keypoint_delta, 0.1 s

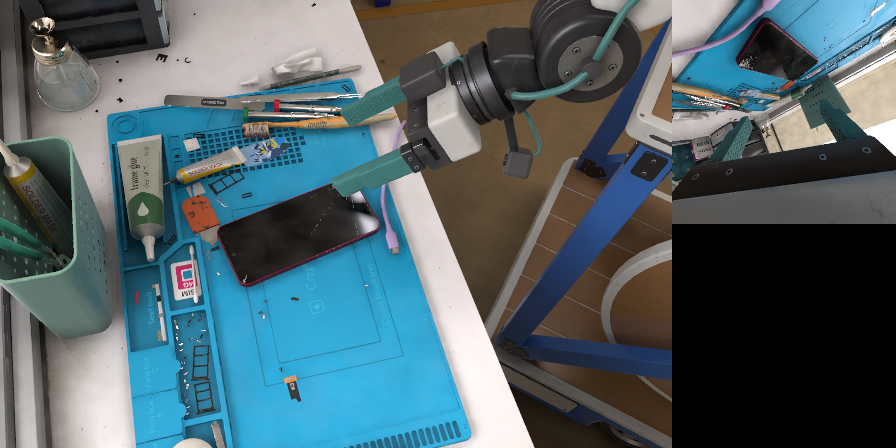R 41 510 386, -80 60 -6, -9 -22 -97, 95. Camera 620, 4 86 50, 100 -5 0

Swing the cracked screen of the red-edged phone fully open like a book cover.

R512514504472475482520507478
